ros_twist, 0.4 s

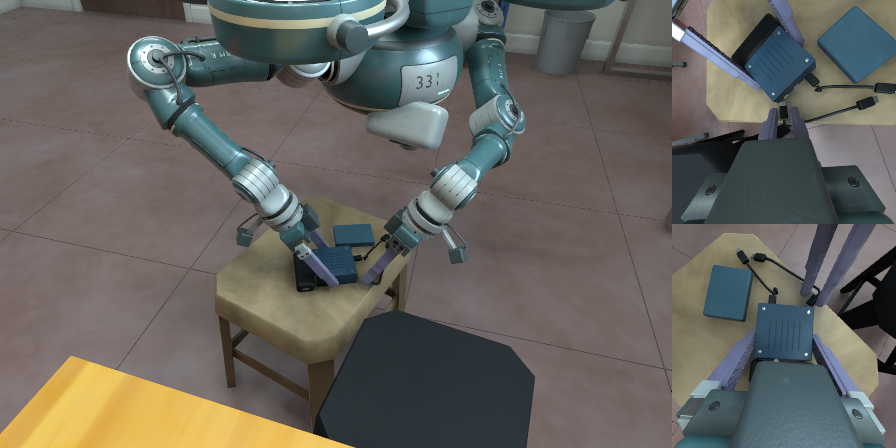R 195 -243 317, 18 47 -86, 93 -36 0, 77. L 259 -189 318, -27 -45 -85, -53 81 -26, 18. Camera 765 -554 940, -67 39 -63, 49 87 0

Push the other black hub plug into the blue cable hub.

right_twist: {linear: {x: 0.000, y: 0.000, z: 0.000}, angular: {x: 0.00, y: 0.00, z: 0.00}}
right_gripper: {position: 0.068}
left_twist: {linear: {x: -0.001, y: 0.000, z: 0.000}, angular: {x: 0.00, y: 0.00, z: 0.00}}
left_gripper: {position: 0.014}
